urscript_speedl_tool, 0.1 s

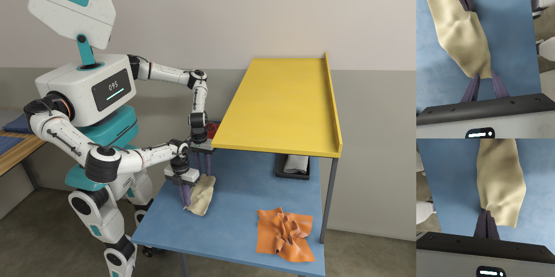R -157 826 877, 1 100 0, 89 -1 -46, 2. L -90 810 1049, 0 100 0, -90 1 43, 34. Base. Camera 841, -4 52 85, 100 9 0

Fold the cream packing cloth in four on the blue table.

speedl(in_tool([0.000, 0.000, 0.000, 0.00, 0.00, 0.00]), a=5) # right
rq_move(255) # right
speedl(in_tool([0.004, -0.004, -0.042, 0.00, 0.00, 0.00]), a=5) # left
rq_move(175) # left
set_base([0.000, 0.000, 0.00])
